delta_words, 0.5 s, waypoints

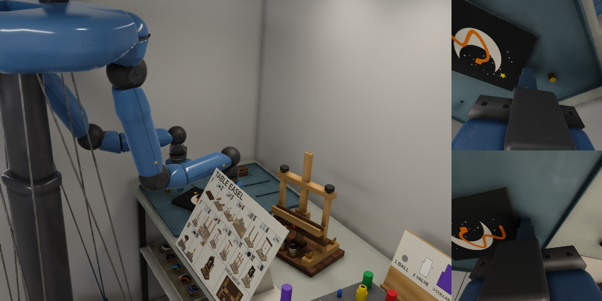R 40 924 1565, 0 100 0, 83 0 -56, 0. L -154 899 1688, 6 100 -3, -93 7 36, 0. Base. Camera 943, 1 40 92, 100 -3 0

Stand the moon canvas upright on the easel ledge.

R up 13 away 1 ccw 1 open 1 L right 11 up 4 near 41 tipnear 15 ccw 51 tipright 10 B500500500
